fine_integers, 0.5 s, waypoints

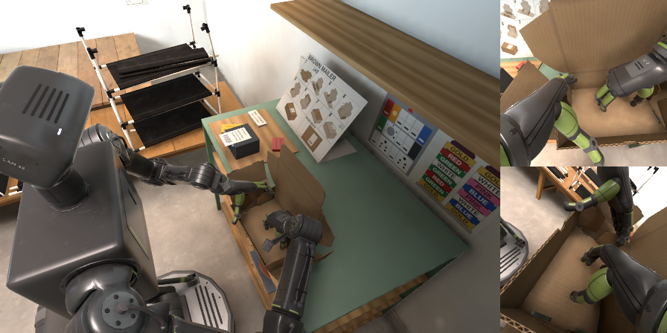R 446 -32 797, 1 0 -100, -8 100 0, 68, tips 15 6 125, 23 89 126, 6 87 125, -10 41 65, -21 39 58. L 413 59 843, 18 -48 -86, -95 -32 -2, 96, tips 17 37 106, 21 -129 108, 5 -128 110, -14 -130 106, -30 -124 84. Base. Camera 206 -403 1611, 26 62 -74, 92 -39 -1
44591,-3174,79711,-1221,31306,13,6756,1483,558,12455,2324,8890,12565,590,8737,12493,-956,4062,6520,-2130,3891,5841,41341,5924,84315,22507,-16233,6308,9600,1706,3700,10570,2085,-12887,10771,460,-12767,11010,-1443,-12951,10576,-3049,-12448,8411,0,0,0

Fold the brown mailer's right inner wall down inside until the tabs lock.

44478,-3438,78756,-1225,31356,-426,6835,1494,519,12455,2329,8789,12588,589,8867,12561,-963,4075,6448,-2105,3886,5832,42272,4873,83880,23858,-14848,6716,9600,1266,3322,10863,2062,-12935,10744,-141,-13033,10857,-627,-12644,10686,-3032,-12484,8345,5,12,-1
